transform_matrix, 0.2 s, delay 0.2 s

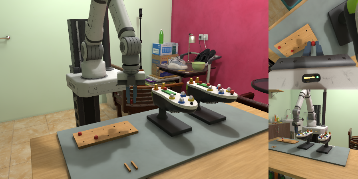R 534 -14 145, -1 0 -100, 49 87 0, 14. Base. Camera 1236 -423 445, -82 49 -30, 52 85 -2
matrix: -0.874 0.486 -0.008 0.534 0.486 0.874 0.001 -0.014 0.008 -0.003 -1.000 0.145; gripper: 0.014
base: 0.000 0.000 0.000

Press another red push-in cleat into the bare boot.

matrix: -0.927 0.374 -0.007 0.580 0.374 0.927 0.002 0.070 0.007 0.000 -1.000 0.184; gripper: 0.000
